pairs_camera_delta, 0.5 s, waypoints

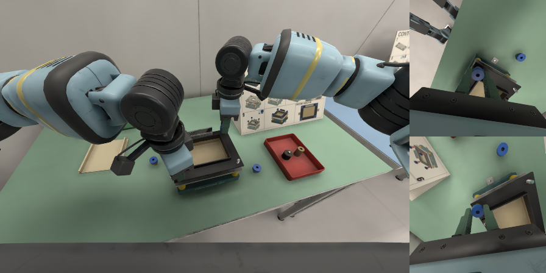R 65 -34 468, 0 66 75, -2 75 -66, 27. L -69 87 361, 0 65 76, -53 -64 55, 27. Base. Head 0 49. Camera 1337, 0 -66 -75

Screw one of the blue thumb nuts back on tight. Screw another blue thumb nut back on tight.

R: position x=-1 y=+0 z=+0 rotation rx=+0.2 ry=-27.6 rz=-30.9 grip=+15 | L: position x=+0 y=+0 z=+0 rotation rx=+0.1 ry=-26.9 rz=-31.3 grip=+15 | base forward=+0 left=+0 turn_left=+0.0
